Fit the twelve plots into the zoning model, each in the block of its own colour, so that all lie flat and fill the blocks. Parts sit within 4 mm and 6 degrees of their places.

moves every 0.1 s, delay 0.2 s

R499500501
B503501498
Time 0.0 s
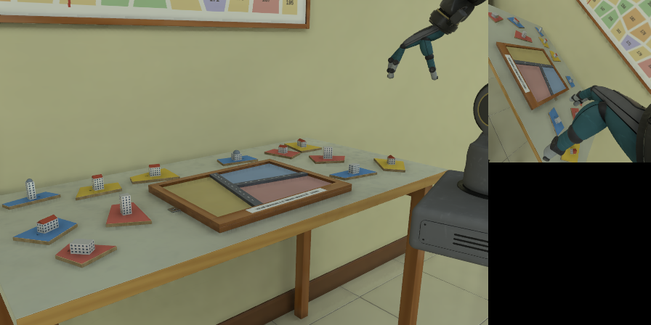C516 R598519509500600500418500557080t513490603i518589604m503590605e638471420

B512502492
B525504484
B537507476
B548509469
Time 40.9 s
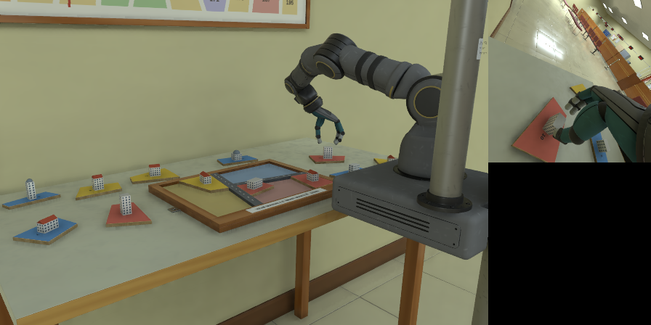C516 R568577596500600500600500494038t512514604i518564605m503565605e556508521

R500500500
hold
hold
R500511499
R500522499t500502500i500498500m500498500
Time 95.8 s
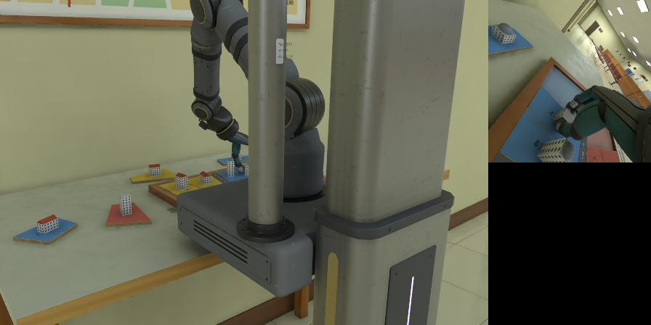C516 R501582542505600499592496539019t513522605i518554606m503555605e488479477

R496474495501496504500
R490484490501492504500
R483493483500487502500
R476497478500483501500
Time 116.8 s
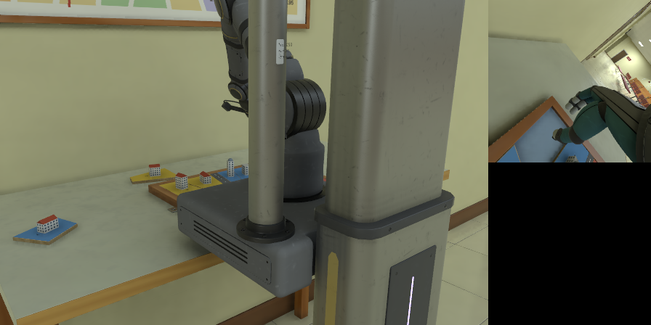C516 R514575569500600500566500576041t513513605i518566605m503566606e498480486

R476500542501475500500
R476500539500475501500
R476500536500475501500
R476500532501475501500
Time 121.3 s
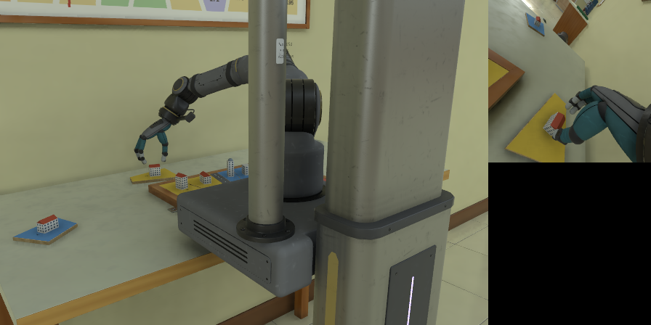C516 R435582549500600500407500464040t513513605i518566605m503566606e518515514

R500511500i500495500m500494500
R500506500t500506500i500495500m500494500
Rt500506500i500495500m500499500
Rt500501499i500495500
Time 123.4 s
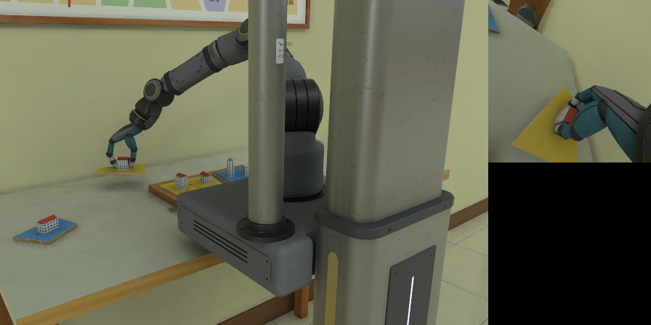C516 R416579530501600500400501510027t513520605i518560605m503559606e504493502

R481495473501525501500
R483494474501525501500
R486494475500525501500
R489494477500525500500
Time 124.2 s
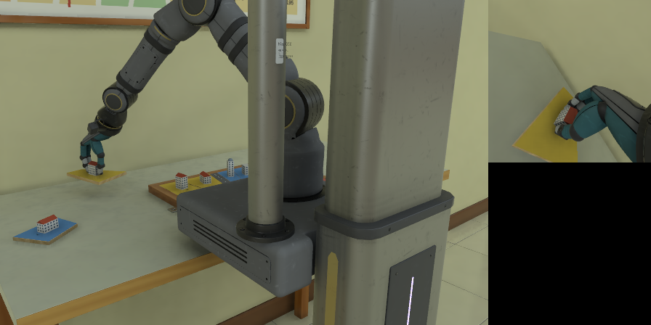C516 R404576512500600500422500563027t513520605i518559605m503559606e479481465

R502495482501525500500
R505496483501525499500
R508496484500525499500
R511497485500525499500
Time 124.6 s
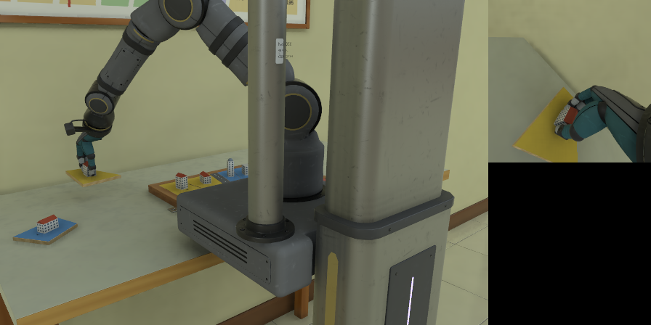C516 R404575505499600500444500583027t513520605i518559605m503559606e475483450

R514497486500525500500
R516497487501525500500
R519497489500525500500
R521497490500525499500
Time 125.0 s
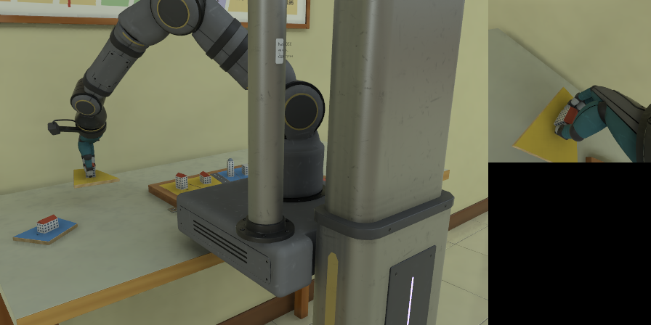C516 R407574500500600500470500595027t513520605i518559605m503559606e475484441

R524496491500525499500
R527496492500525499500
R530496493500525500500
R532497494500525500500
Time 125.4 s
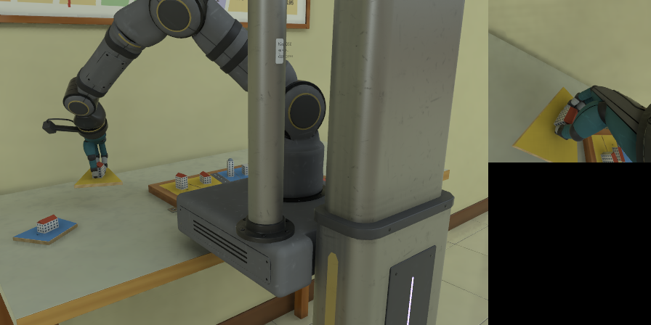C516 R415573496500600500499500600027t513520605i518559605m503559606e476484435

R535497495500525500500
R537496497500525499500
R540496498500524499500
R543496499500524499500
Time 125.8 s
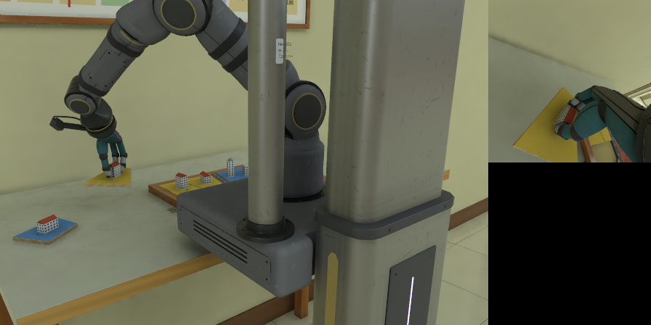C516 R426572494499600500528500596027t513520605i518559605m503559606e478483433

R546497500500524500500
R548497501500525500500
R551498502500525500500
R553499503499525499500
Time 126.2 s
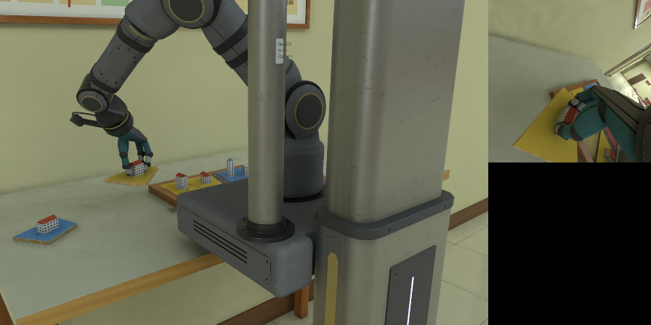C516 R440571493499600501554500584027t513520605i518559605m503559606e483480432

R553501504499523499500
R551505505499522499500
R551514506500521499500
R551522506500520500500
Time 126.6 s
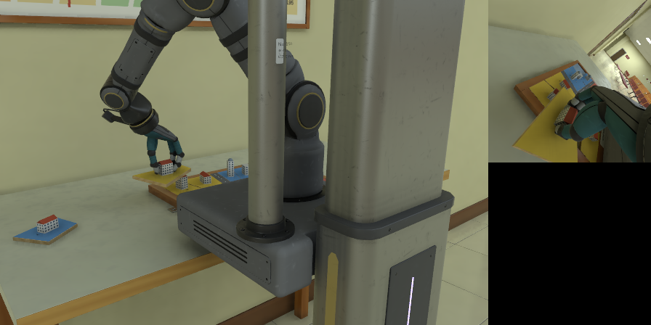C516 R458571494500600500576500565027t513520605i518559605m503559606e487476434

R545524506500517500500
R537521505500514500500
R523517503
R511513502
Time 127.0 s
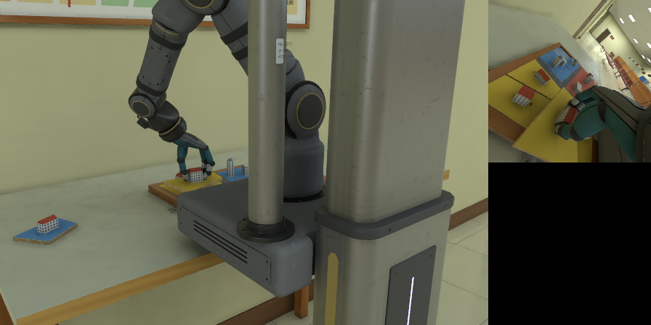C516 R474577495500600500588500547027t513520605i518559605m503559606e485477435

R503508501
R501504501
hold
hold
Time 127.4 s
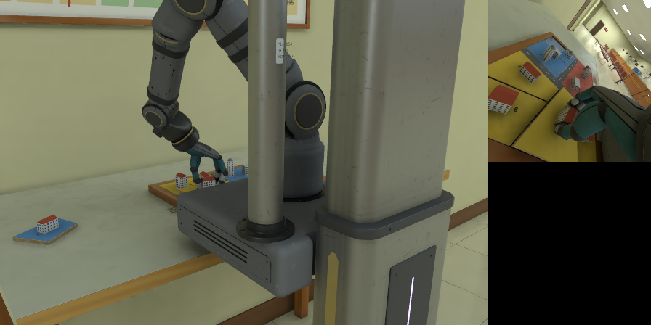C516 R478582496500600500591500542027t513520605i518559605m503559606e483478436

hold
R500501501
R501503502
R501506502500499500500
R501508501
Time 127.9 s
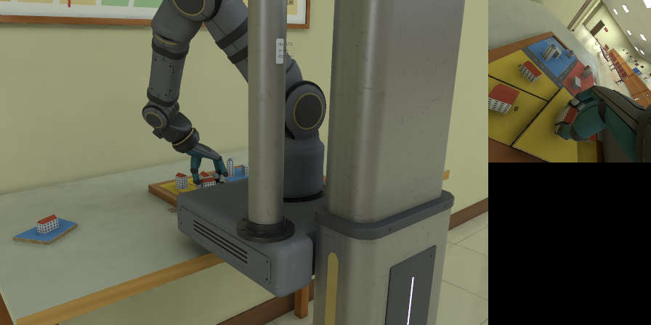C516 R478582496500600500591500542027t513520605i518559605m503559606e482478436

R501508501
R500506501
R500504501
hold
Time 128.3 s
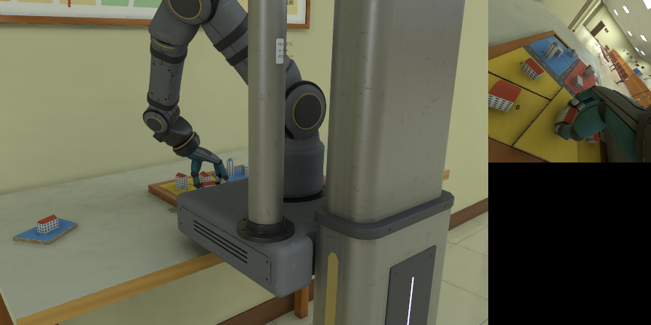C516 R478585496500600500590500543027t513520605i518559605m503559606e480480436

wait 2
Rt500503500i500499500m500498500
R500501501t500499500i500499500m500499500
R500499501i500501500m500501500
R500496501t500498500i500502500m500502500
R500485500t500498500i500503500m500503500
R501475500t500497500i500503500m500503500
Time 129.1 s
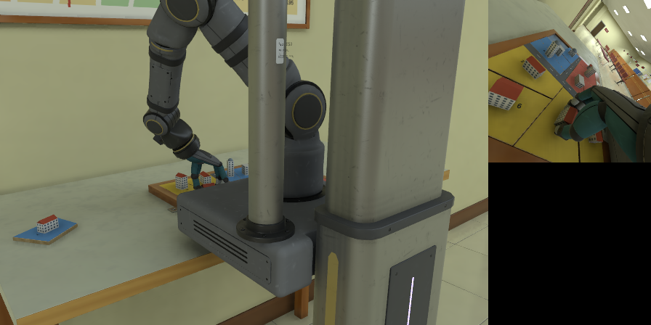C516 R478586496500600500590500543029t512519605i518560605m503560606e480480436

R499472499t500495500i500504500m500504500
R496476498500499500500t500498499i500501500m500501499
R488484495500497499500t500494499i500505500m500505499
R480491491500495499500m500505499
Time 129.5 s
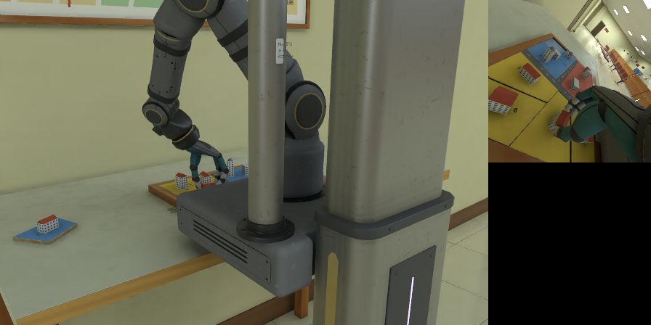C516 R478578496500600500590500543036t512515605i518564605m503564606e487475436

R467496484500492500500
R456499478500489500500
R447501473500487500500
R443503471500486500500
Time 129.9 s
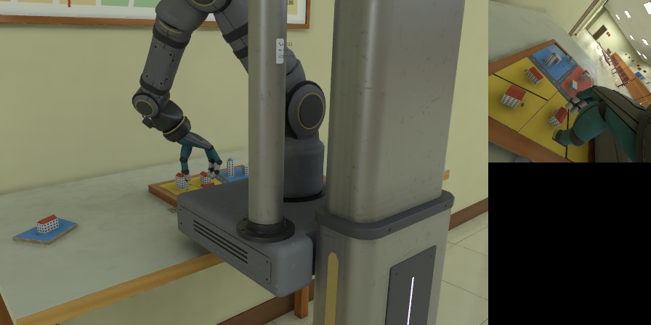C516 R470575492500600501587500549045t512511604i518568605m503569605e487476433

R441504470499485500500
R441504470499485500500
R441504470499485500500
R441504470499485501500
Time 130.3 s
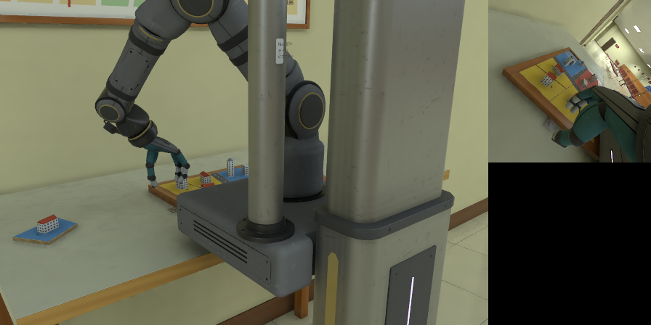C516 R450576482501600501578499563046t512510604i518568605m503569605e482482428

R441505470500485501500
R441504470500485501500
R441504470500485501500
R441504470499485501500
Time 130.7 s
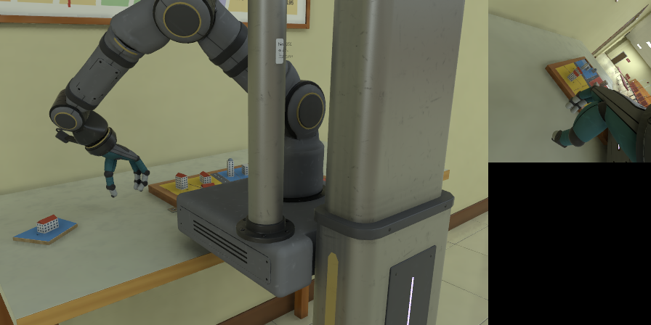C516 R430577472501600501566499575046t512510604i518568605m503569605e475490425

R442504471499485501500
R445504473499486501500
R455504478500488501500
R466504484500491501500
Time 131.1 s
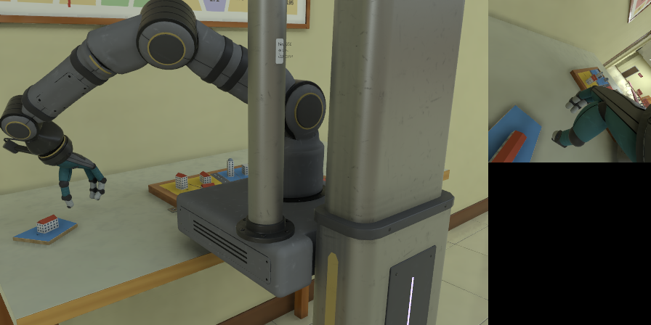C516 R410579461501600501552499586046t512510604i518568605m503569605e468501425

R480503491
hold
hold
hold
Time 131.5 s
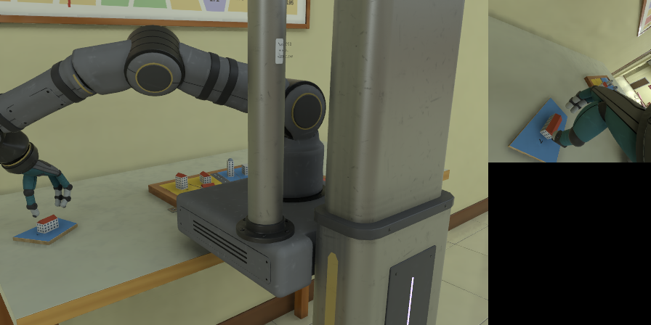C516 R399580456500600501543499590046t512510604i518568605m503569605e464508426

hold
R499508500500499500500
R499516499t500502500i500498500m501498500
R499522499t501505500m501499500
R500520499t500503500m500498500
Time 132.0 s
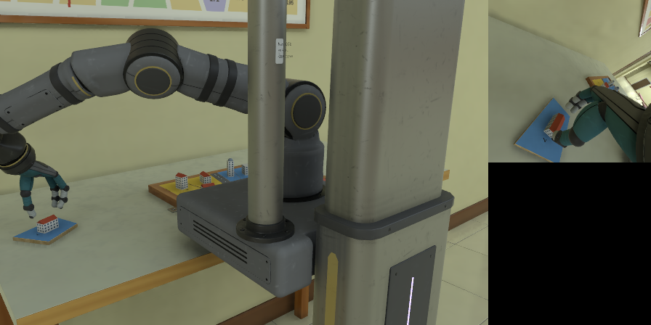C516 R398581455500600501542499591046t512510604i518568605m503569605e464509426

R500515501t500505500i500495500m500495500
R500510501t500504500i500495500
Ri500495500m500495500
Rt500503500i500495500m500495500
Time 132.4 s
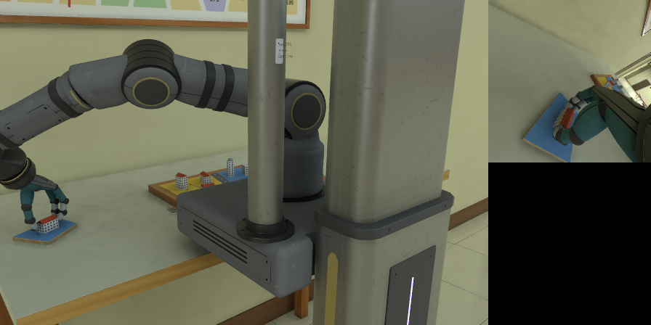C516 R398588455500600501542499591038t513515604i518565605m503565605e463513426

Rt500498500i500500499
Rt500501500i500499500m500501500
R501499501t500504500i500498500m500501500
R501496501
R501486501i500497500m500499500
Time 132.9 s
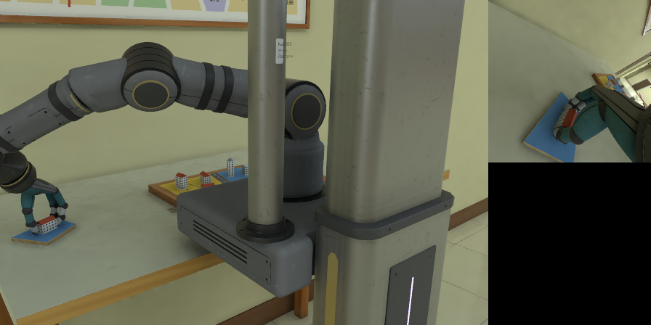C516 R398589455500600501542499591035t513515604i518562605m503562605e463513426

R501477502i500496499m500498499
R503475505500498500500t500504499
R506478509499495500500
R512484516500491500500m500499500
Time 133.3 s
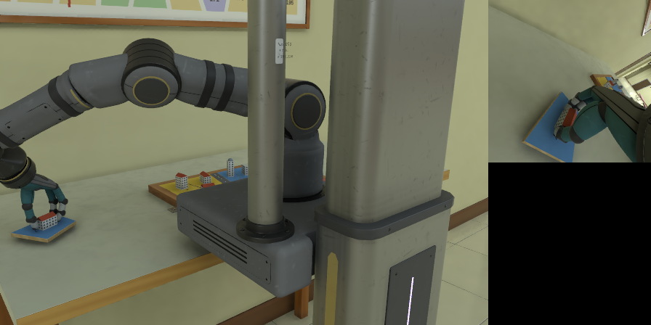C516 R398584455500600501542499591033t512516605i518561605m503562605e464509426

R518489524500487500500
R525491533500482500500
R530492540500479499500
R533491543500477499500
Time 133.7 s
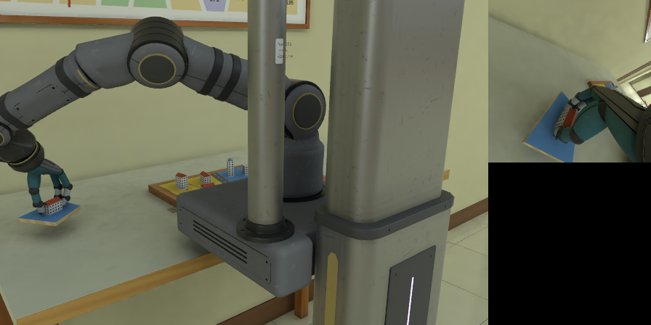C516 R402579461500600500532500595033t512516604i518561605m503562605e469499425

R535492543500476499500
R535492542500476500500
R536492542500476500500
R536492541500476500500
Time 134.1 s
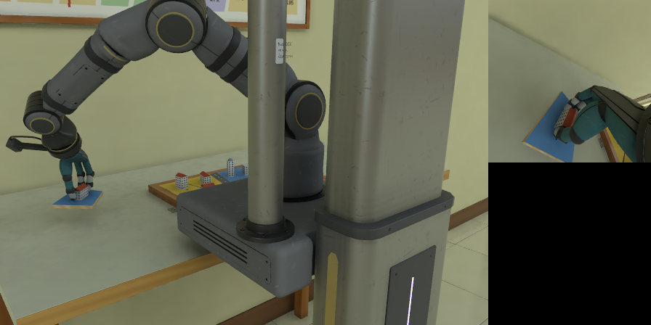C516 R413576475500600500505500600033t512516604i518561605m503562605e478485428

R537492541500476500500
R537492540500476500500
R538492540500476499500
R538492539500476499500
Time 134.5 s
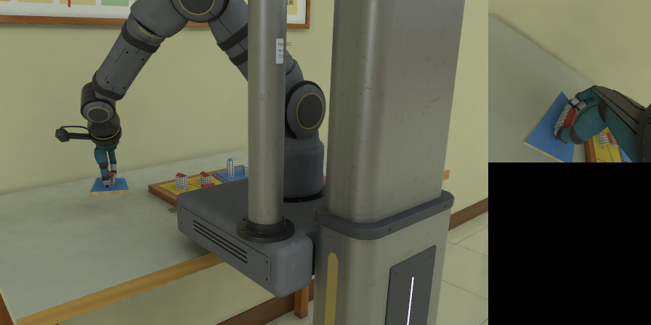C516 R425574489500600500476500597033t512516604i518561605m503562605e487476434

R538492539500476500500
R538493538500476500500
R537495536500477500500
R530496528500482500500t501505500
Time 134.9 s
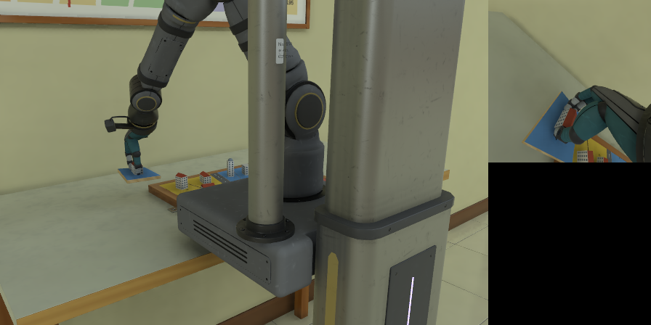C516 R438571502500600500450500586033t512516604i518561605m503562605e496469444

R522496520500487500500
R515497514500491500500
R512498511499493500500e519497522
R511498511500494500500e518498519
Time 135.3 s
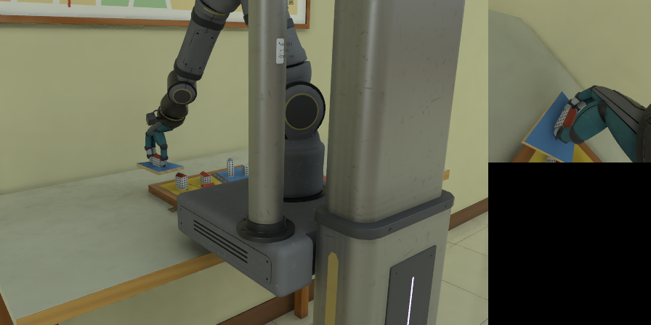C516 R448570511500600500433500574033t513516605i518561605m503562605e505466455

R511497512500494500500e518499517
R512497512500493501500e516500514
R518497518500489501500e514500512
R527497525499483500500
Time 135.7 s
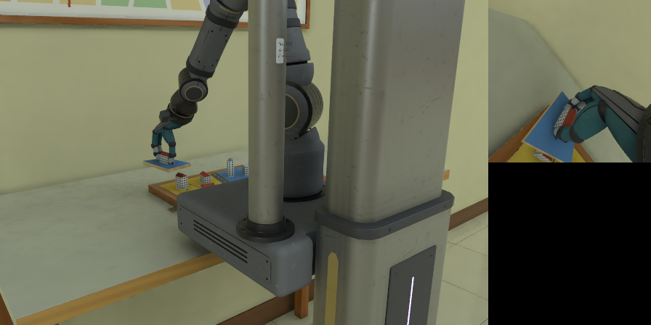C516 R451569514500600501427500569033t513516605i518561605m503562605e511465461

R536496532499479499500
R542496534499476499500
R544496534500476499500
R544497534500476500500
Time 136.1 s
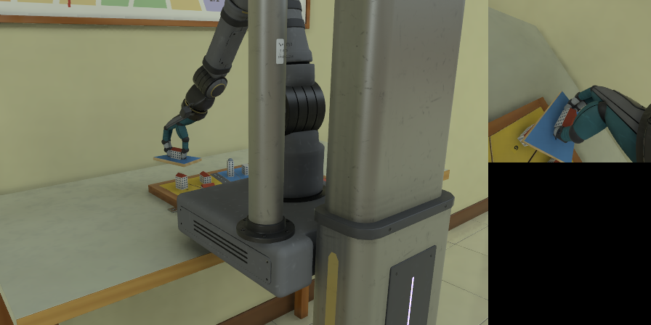C516 R460568522500600500415500553033t513516605i518561605m503562605e514466465

R544498534500476500500
R544499533500476500500
R544499533500476500500
R544500532500476500500
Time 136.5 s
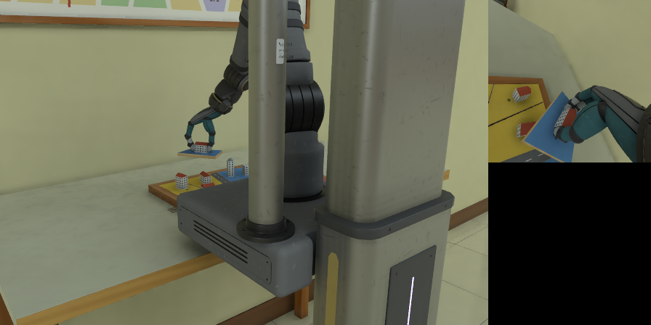C516 R475567534500600500404500527033t513516605i518561605m503562605e515468475

R545500531500476500500
R545500531500475500500
R546501530500476499500
R545502529500476499500e514527535
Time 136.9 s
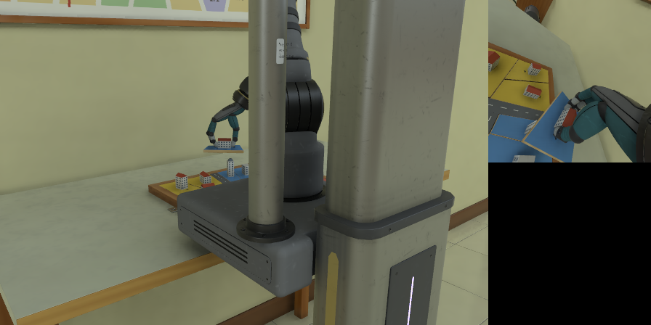C516 R490567544500600500400500499033t513516605i518561605m503562605e517475487

R545507528500477499500
R543514526500478500500
R537519522500481500500
R529520517500485500500
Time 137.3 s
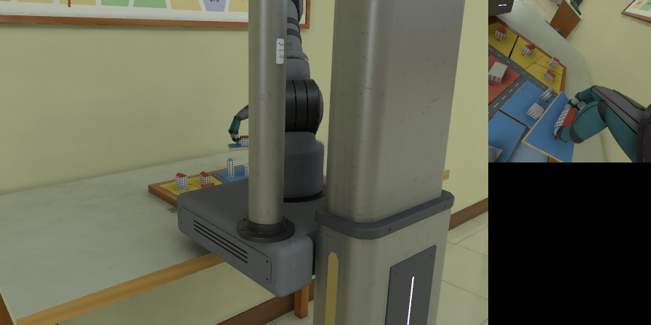C516 R505568554500600500404500471033t513516605i518561605m503562605e522485499

R519522511500490500500
R510524506
R504523503
R501519501
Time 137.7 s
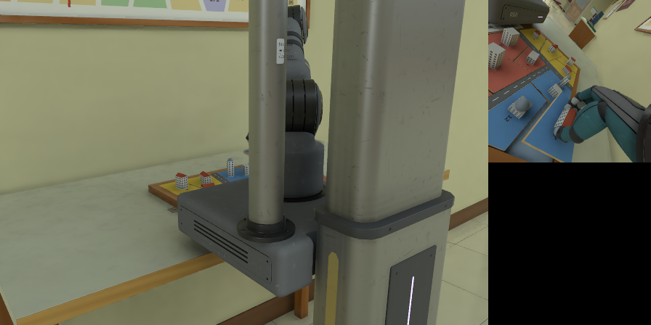C516 R515575560500600500411499455033t513516605i518561605m503562605e525495506

R500512500
R499506500501500499500
R499501500
hold
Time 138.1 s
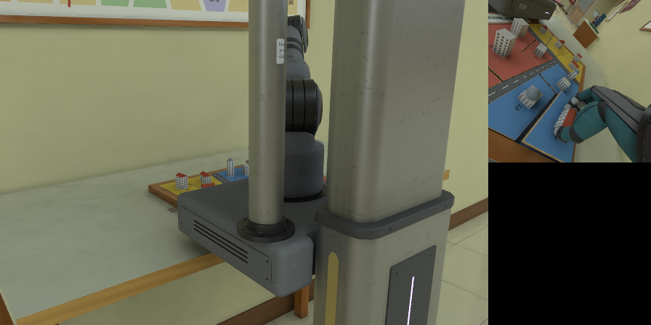C516 R515582560500600500411500454033t513516605i518561605m503562605e525497508

hold
hold
R501501499502500502500
R502502497503499502500
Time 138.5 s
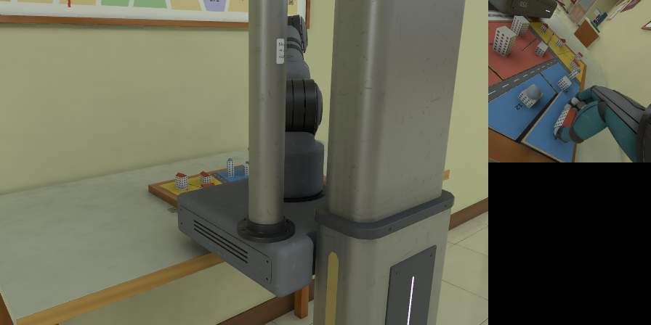C516 R515582560500600500411501454033t513516605i518561605m503562605e524497508

R503505497503499502500
R501507498
R500508500
R500507500
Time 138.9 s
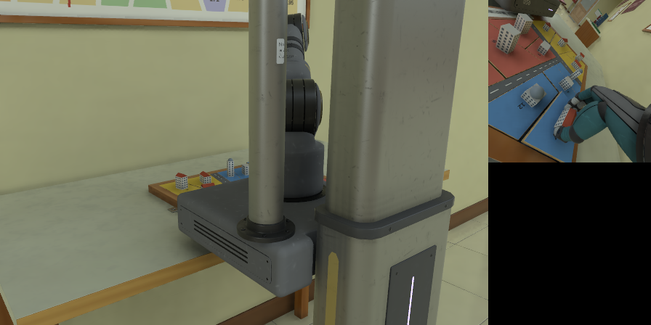C516 R516583559498600503412500453033t513516605i518561605m503562605e525496507

R500504500
hold
hold
hold
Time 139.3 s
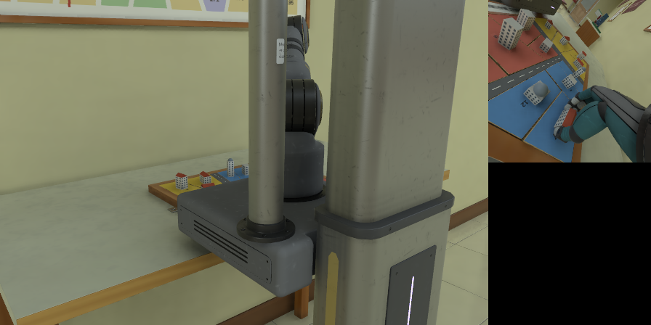C516 R516585560498600504412500453033t513516605i518561605m503562605e525497508

R500500500t500502500i500498500
Rt500501500i500500501m500499500
R500499500t500499500i500501500m500501500
R499495500t500498500i500502500m500502500
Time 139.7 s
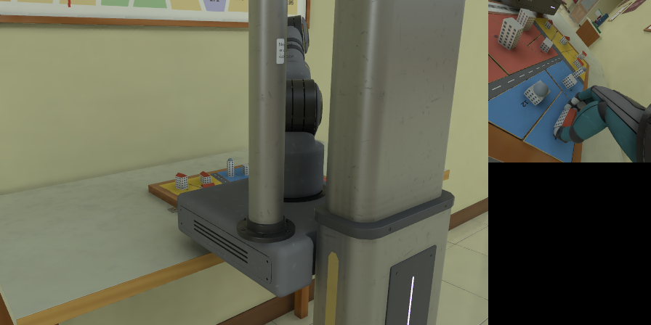C516 R516585559498600504412500453034t513516605i518562606m503562605e525497508

R499484500t500497500i500502499m500503500
R499472500t500501500i500499500m500500499
R500460500499500500500t500496500i500505500m500505500
R500453500498500499500t500492500i500509500m500509500
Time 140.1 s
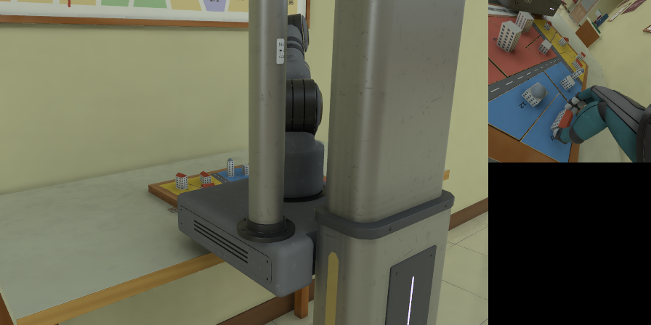C516 R516581559498600504412500453038t513514605i518563605m503564605e525495506

R500456496e500481487
R500463489497500498500i500506500e500480485
R501469477
R502472467
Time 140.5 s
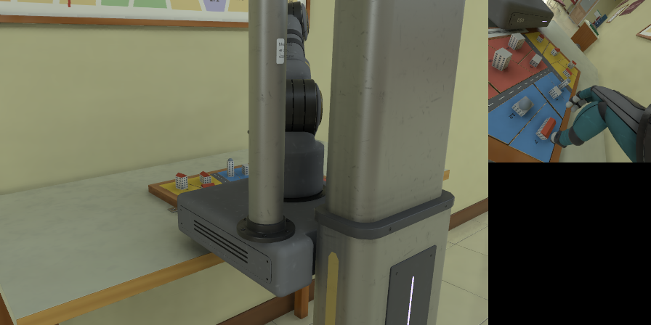C516 R516567558499600502412500453053t512507605i518572605m503573605e524489502

R502474464
R501478468
R501486479
hold
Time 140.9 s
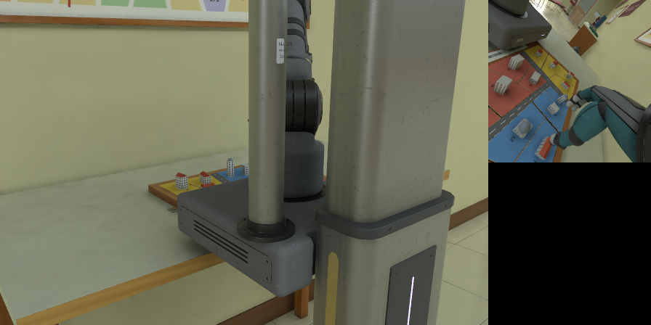C516 R516558547500600501411501454054t513506605i518573605m503573605e524479492

R500498497
hold
hold
hold
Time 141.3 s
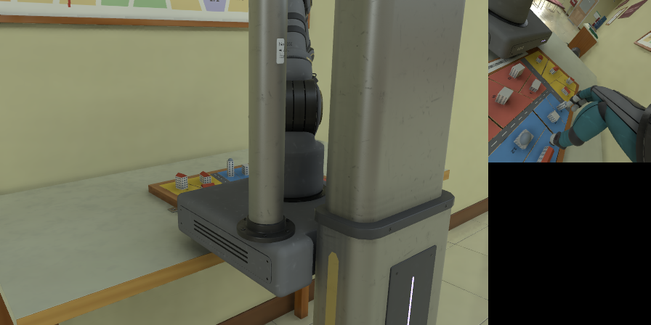C516 R517556545500600500412500453054t513506605i518573605m503573605e524477490

hold
hold
hold
hold
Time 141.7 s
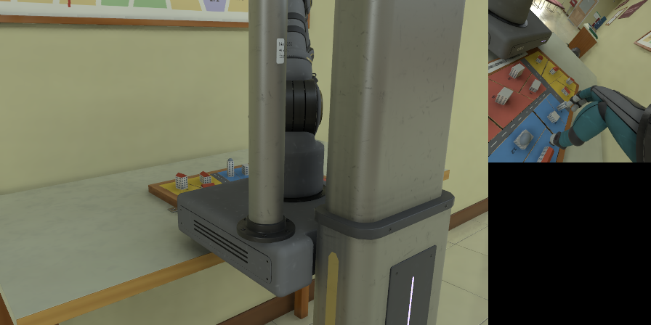C516 R517556544500600500412500453054t513506605i518573605m503573605e524477490

hold
hold
hold
hold
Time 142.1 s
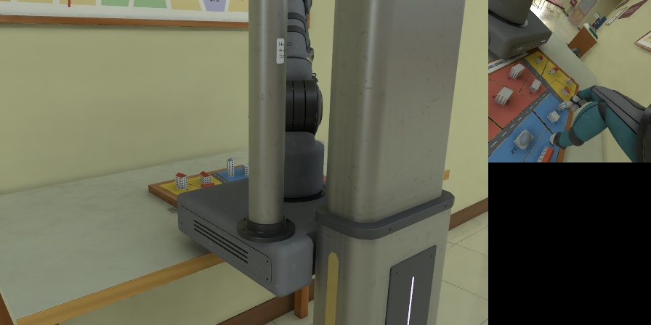C516 R517556545500600500412500453054t513506605i518573605m503573605e524477490

done
